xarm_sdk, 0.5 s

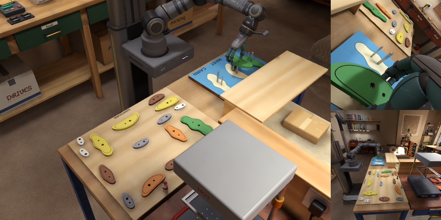R 489 129 92, 2 0 -100, -14 -99 0, 46, tips 13 9 105, 18 68 106, 3 68 105. Base. Camera 1191 -889 916, -56 47 -69, 66 75 -2
arm.set_servo_cartesian([489.2, 128.6, 92.2, 179.9, -1.0, -8.0])
arm.set_gripper_position(488)
arm.move_thumb(12.7, 9.2, 104.6)
arm.move_index(18.1, 68.1, 105.6)
arm.move_middle(3.1, 68.0, 105.1)
base.move(0.0, 0.0, 0.0)

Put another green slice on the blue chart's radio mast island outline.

arm.set_servo_cartesian([489.2, 128.4, 81.7, 179.9, -1.0, -7.9])
arm.set_gripper_position(335)
arm.move_thumb(13.8, 30.7, 101.5)
arm.move_index(17.2, 56.6, 104.1)
arm.move_middle(3.6, 60.0, 103.4)
base.move(0.0, -0.1, 0.0)
